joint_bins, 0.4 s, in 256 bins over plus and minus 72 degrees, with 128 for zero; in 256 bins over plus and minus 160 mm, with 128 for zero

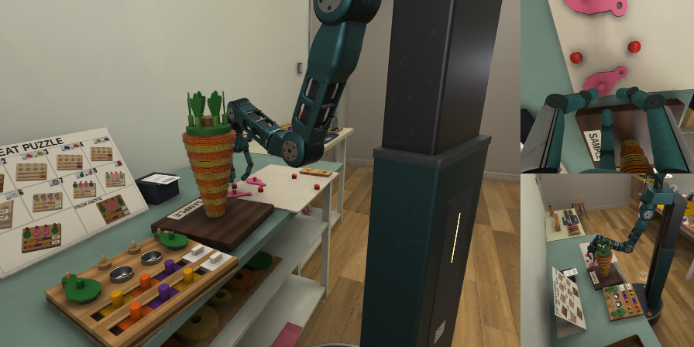R joints 0 14 101 -10 -77 -166, 516 -19 840, -1 0 -100, -97 26 1, 32, tips 0 -24 152, 21 12 153, -21 12 152. Torso joints 682. Base. Camera -342 603 1185, 72 -62 -30, -66 -75 -3

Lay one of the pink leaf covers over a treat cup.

128 129 118 128 137 129 56 128 128 128 128 128 128 128 128 128 128 128 128 128
